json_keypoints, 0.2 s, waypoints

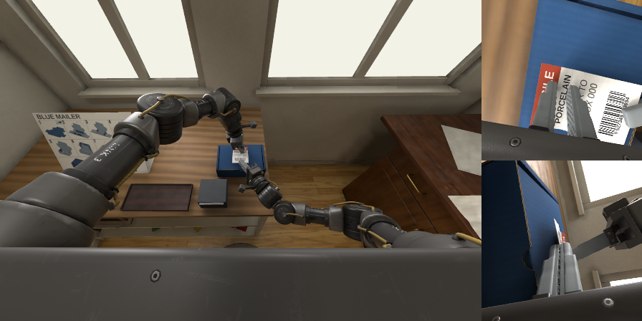R 530 -4 895, 84 53 -14, 16 0 99, 0. L 612 -6 890, -1 -24 -97, -100 1 1, 13. Base. Head 0 56. Camera 120 0 1519, 56 0 -83, 0 -100 0
{"right": {"points": [429.4, -66.6, 912.0, 528.5, -3.5, 885.4, 531.8, -3.6, 905.4]}, "left": {"points": [613.2, 23.3, 1006.0, 595.2, -5.7, 889.8, 628.6, -5.8, 889.5]}, "base": [0.0, 0.0, 0.000], "head": [0.001, 0.976]}

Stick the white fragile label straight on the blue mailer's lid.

{"right": {"points": [430.0, -66.6, 911.7, 529.3, -3.6, 885.6, 532.5, -3.6, 905.4]}, "left": {"points": [613.2, 22.8, 1001.5, 595.9, -6.4, 885.2, 628.9, -6.5, 885.0]}, "base": [0.1, 0.0, 0.000]}
